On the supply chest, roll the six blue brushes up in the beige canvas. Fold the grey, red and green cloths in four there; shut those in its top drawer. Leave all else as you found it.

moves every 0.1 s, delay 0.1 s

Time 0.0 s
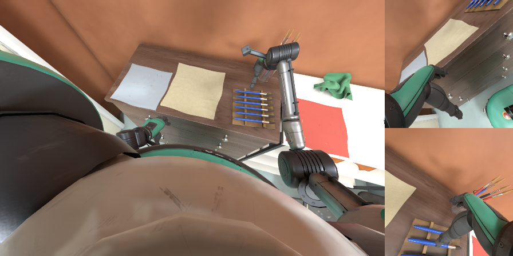C568 R569616358500600499533501594096t515488623i521606624m504606625r487607622l472604602e570586253 L464637295500600501467501406096t515512623i521394624m504394625r487393622l472396602e382557239 E520566

hold
E491498
E469491
E437482
E404473
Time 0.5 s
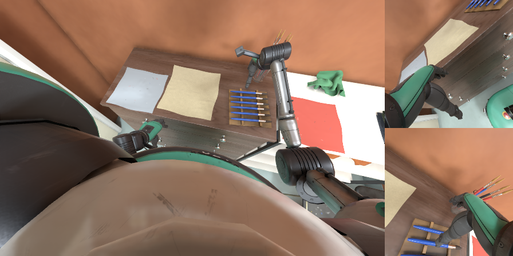C567 R560617362500600499526501596096t515488623i521606624m504606625r487607622l472604602e568586258 L459637292500600501474501404096t515512623i521394624m504394625r487393622l472396602e382557230 E516565

E377466
E361462
E358460
E368463
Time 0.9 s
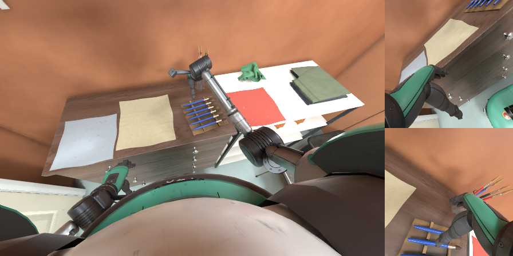C559 R486620373500600499475501597096t515488623i521606624m504606625r487607622l472604602e546589286 L434640261500600501525501403096t515512623i521394624m504394625r487393622l472396602e398560169 E486557

E389469
E421478
hold
hold
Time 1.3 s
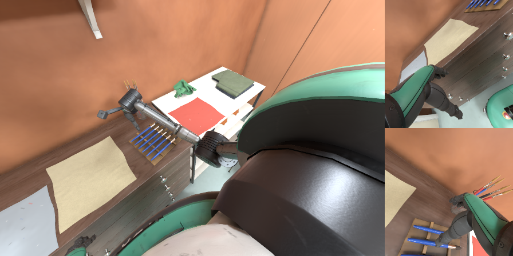C551 R424623350501600499434501575096t515488623i521606624m504606625r487607622l472604602e515592298 L426643227499600500566501425096t515512623i521394624m504394625r487393622l472396602e435563128 E459549

hold
hold
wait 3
E505502
E524508
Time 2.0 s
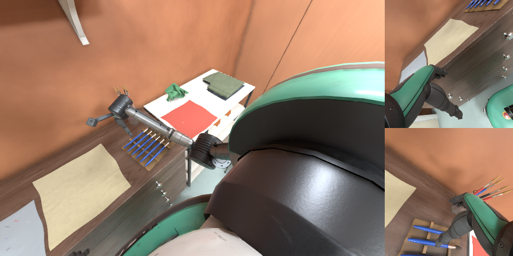C550 R419623347501600499431501573096t515488623i521606624m504606625r487607622l472604602e513592299 L426643224499600500569501427096t515512623i521394624m504394625r487393622l472396602e439564126 E457549

E555519
E590530
E617539
E631543
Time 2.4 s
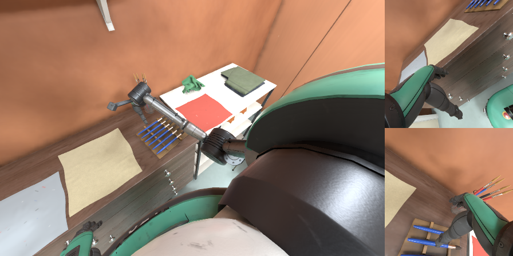C554 R443621361501600499446501584096t515488623i521606624m504606625r487607622l472604602e526591296 L427642239499600500554501416096t515512623i521394624m504394625r487393622l472396602e421562140 E468552

E629543
E612537
E582527
hold
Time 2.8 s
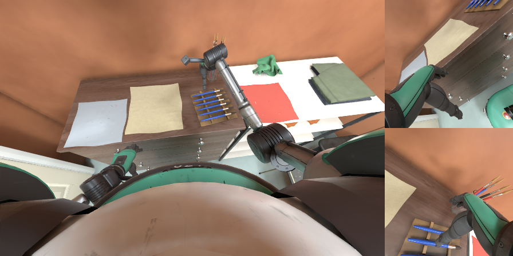C565 R521617374500600499498501600096t515488623i521606624m504606625r487607622l472604602e558587275 L444638278500600501502501400096t515512623i521394624m504394625r487393622l472396602e387558197 E499563

hold
hold
hold
hold
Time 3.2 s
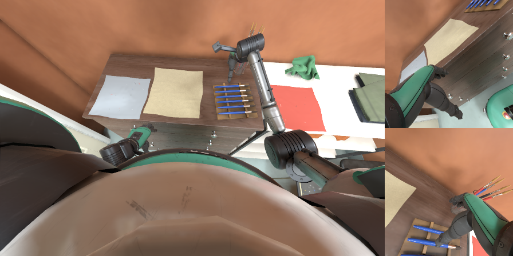C568 R544616369500600499514501599096t515488623i521606624m504606625r487607622l472604602e564586266 L452637287500600501486501401096t515512623i521394624m504394625r487393622l472396602e383557216 E509566

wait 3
Ri501500500r500495501
Rm501500500r500472499l501485506
Ri502500500m502500500r501440477l505454502
Rm502500500r502443452l507438477
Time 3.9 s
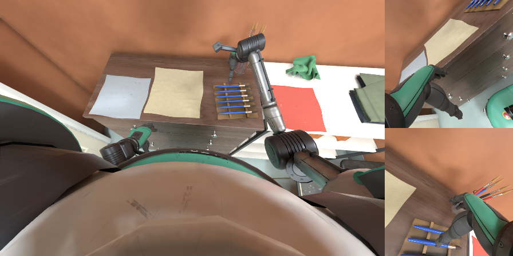C568 R544616369500600499514501599096t515488623i522605624m505606625r487586622l473594607e564586266 L452637287500600501486501401096t515512623i521394624m504394625r487393622l472396602e383557216 E509566

Rr505469448l506455454
Rr502494470l504484459
Rr500499493l500499480
Rr500500498l501500497
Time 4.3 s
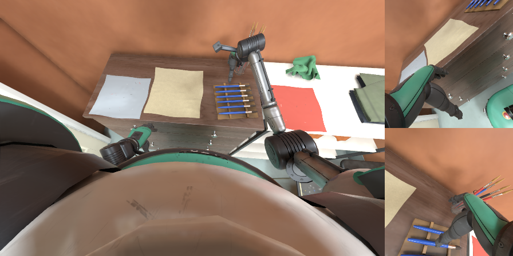C568 R544616369500600499514501599096t515488623i523606624m506606625r490540568l478539564e564586266 L452637287500600501486501401096t515512623i521394624m504394625r487393622l472396602e383557216 E509566

R500500498t500504501i500493501m500496500r500500497l501500497
R501500495500499500500t500510501i500487501m500490500e506502496
R502501490t500511501i501486501m500488500r500500499e512502493
R503502487500499500500t500513500i501489500m500488500e518502491
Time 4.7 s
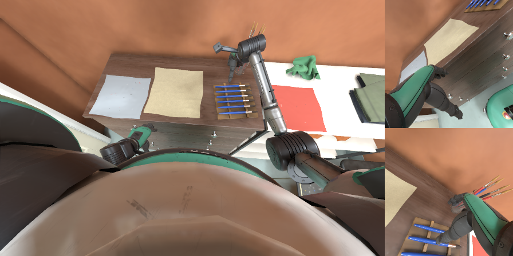C568 R544617367500600499514501599083t515497624i523593626m506597625r490540566l479539560e567586264 L452637287500600501486501401096t515512623i521394624m504394625r487393622l472396602e383557216 E509566

R502503484500498500500t500512500i500489500m500488500e519502489
R503504482500497500500t500512500i500489500m500488500
R503503481t500513500i500489500m500488500
R503503480499498500500t500511500i500488500m500488500
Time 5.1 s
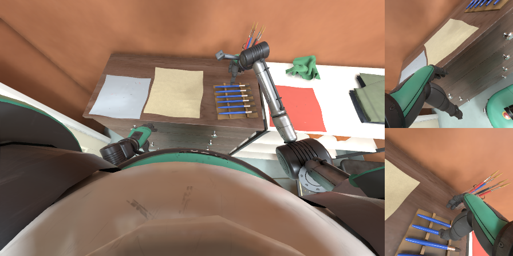C568 R545618361500600500511500599057t515510624i524581626m506584625r490540566l479539560e573588260 L452637287500600501486501401096t515512623i521394624m504394625r487393622l472396602e383557216 E509566

R503503480499497500500t500510500i500488500m500488500
R503503481500497500500t500509500m500488500
R504503481500498500500t500509500i500494500m500495500
R503503481500498500500t500505500i500496500m500495500
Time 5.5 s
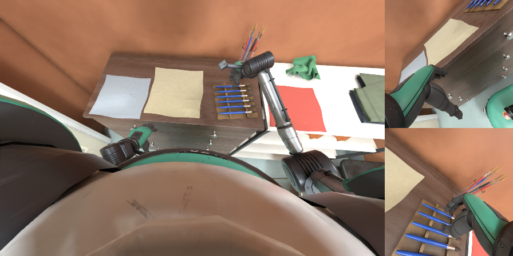C568 R547619352500600500507500600030t515523624i524567626m506569626r490540566l479539560e576590253 L452637287500600501486501401096t515512623i521394624m504394625r487393622l472396602e383557216 E509566

R503503481500498500500t500504500m500496500
R503503480500497501500t500501500i500498500m500499500
R503503480t500508498i499496498m500496498r500500499l500500499
R503503481500498500500t500501500i500500499m500499500r499500500l500501500
